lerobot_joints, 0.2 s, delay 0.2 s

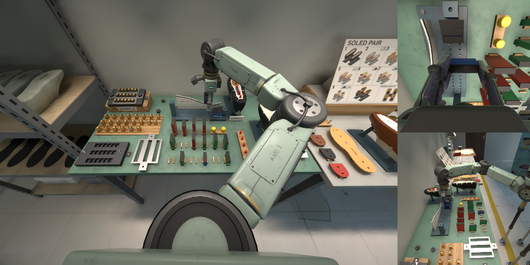R joints 48 100 -83 87 -79 98 -52, 779 -38 115, -1 1 -100, -100 -3 1, 49. Torso joints 619. Base. Head 1 50. Camera 233 2 544, 64 1 -77, 2 -100 0
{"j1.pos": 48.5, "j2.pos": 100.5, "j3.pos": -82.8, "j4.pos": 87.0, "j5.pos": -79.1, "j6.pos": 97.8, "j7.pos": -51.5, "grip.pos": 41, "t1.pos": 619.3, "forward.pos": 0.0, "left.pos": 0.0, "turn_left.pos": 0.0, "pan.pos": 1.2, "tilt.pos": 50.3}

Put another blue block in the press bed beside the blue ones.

{"j1.pos": 47.0, "j2.pos": 97.5, "j3.pos": -86.1, "j4.pos": 82.6, "j5.pos": -82.8, "j6.pos": 94.7, "j7.pos": -55.4, "grip.pos": 38, "t1.pos": 619.4, "forward.pos": 0.0, "left.pos": -0.1, "turn_left.pos": 0.0, "pan.pos": 1.2, "tilt.pos": 50.3}
